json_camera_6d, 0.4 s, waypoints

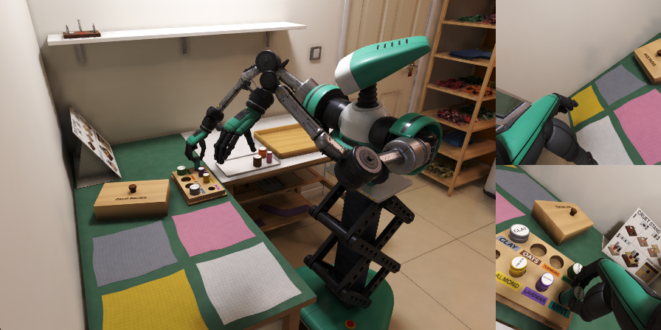R -237 -30 1598, 0 89 46, -91 19 -37, 19, tips 16 29 124, 24 62 125, 6 64 126, -10 43 56, -22 42 51. L -35 -36 1005, 0 89 46, 86 -24 45, 96, tips 15 12 123, 21 -106 124, 4 -106 125, -13 -107 122, -28 -104 102. Base. Camera 815, 0 -88 -47
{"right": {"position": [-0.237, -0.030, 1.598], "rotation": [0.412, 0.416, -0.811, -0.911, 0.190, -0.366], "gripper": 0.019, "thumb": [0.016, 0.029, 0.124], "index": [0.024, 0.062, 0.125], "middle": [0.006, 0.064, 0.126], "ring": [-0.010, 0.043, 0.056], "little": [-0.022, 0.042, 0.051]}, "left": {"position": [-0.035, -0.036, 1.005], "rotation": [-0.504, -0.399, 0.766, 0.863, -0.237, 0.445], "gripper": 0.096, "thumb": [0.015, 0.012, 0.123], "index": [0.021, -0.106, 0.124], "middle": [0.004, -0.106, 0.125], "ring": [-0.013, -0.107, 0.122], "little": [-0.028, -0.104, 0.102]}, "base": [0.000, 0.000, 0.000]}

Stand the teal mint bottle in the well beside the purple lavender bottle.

{"right": {"position": [-0.238, -0.027, 1.597], "rotation": [0.412, 0.416, -0.811, -0.911, 0.189, -0.366], "gripper": 0.004, "thumb": [0.017, 0.043, 0.120], "index": [0.023, 0.055, 0.123], "middle": [0.005, 0.056, 0.123], "ring": [-0.011, 0.043, 0.055], "little": [-0.021, 0.042, 0.051]}, "left": {"position": [-0.035, -0.036, 1.005], "rotation": [-0.505, -0.399, 0.766, 0.863, -0.237, 0.445], "gripper": 0.096, "thumb": [0.015, 0.012, 0.123], "index": [0.021, -0.106, 0.124], "middle": [0.004, -0.106, 0.125], "ring": [-0.013, -0.107, 0.122], "little": [-0.028, -0.104, 0.102]}, "base": [0.000, 0.000, 0.000]}
